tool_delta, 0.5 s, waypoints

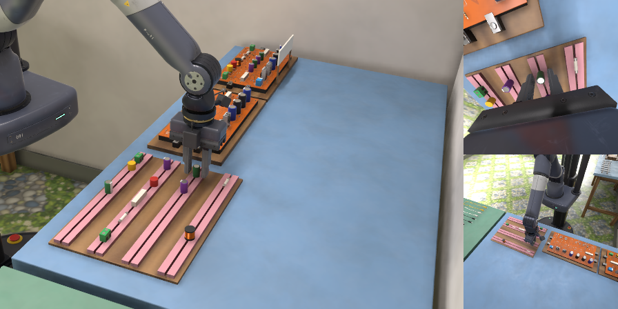R -35 671 1034, -1 100 0, 94 1 -34, 29. Base. Camera 696, 3 52 85, 100 -6 0

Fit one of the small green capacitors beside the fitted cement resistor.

R500500500500500500471
